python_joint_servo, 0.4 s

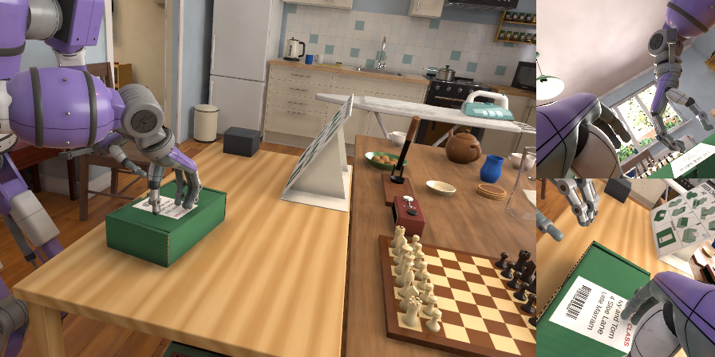R joints 93 38 -78 88 88 -59 -31, 528 -74 878, -2 -9 -100, 26 96 -9, 52, tips 15 15 125, 21 80 126, 3 84 127, -12 78 122. L joints 9 26 -44 124 91 41 -89, 405 41 903, 85 -14 -50, -49 9 -87, 46, tips 15 -17 124, 21 -78 125, 4 -77 125, -13 -78 121. Torso joints 437. Base. Camera 879 -706 1230, -22 91 -36, 96 27 11
right.servo_j([1.619, 0.656, -1.364, 1.536, 1.538, -1.028, -0.537])
right.gripper.move(0.052)
right.move_thumb(0.015, 0.015, 0.125)
right.move_index(0.021, 0.080, 0.126)
right.move_middle(0.003, 0.084, 0.127)
right.move_ring(-0.012, 0.078, 0.122)
left.servo_j([0.160, 0.461, -0.773, 2.173, 1.582, 0.707, -1.550])
left.gripper.move(0.046)
left.move_thumb(0.015, -0.017, 0.124)
left.move_index(0.021, -0.078, 0.125)
left.move_middle(0.004, -0.077, 0.125)
left.move_ring(-0.013, -0.078, 0.121)
torso.move(0.437)
base.move(0.000, 0.000, 0.000)

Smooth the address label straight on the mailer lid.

right.servo_j([1.581, 0.741, -1.398, 1.753, 1.436, -0.989, -0.376])
right.gripper.move(0.048)
right.move_thumb(0.015, 0.016, 0.124)
right.move_index(0.021, 0.078, 0.125)
right.move_middle(0.004, 0.078, 0.125)
left.servo_j([0.120, 0.679, -0.658, 2.294, 1.818, 0.625, -1.558])
left.gripper.move(0.047)
left.move_middle(0.004, -0.078, 0.125)
left.move_ring(-0.013, -0.078, 0.122)
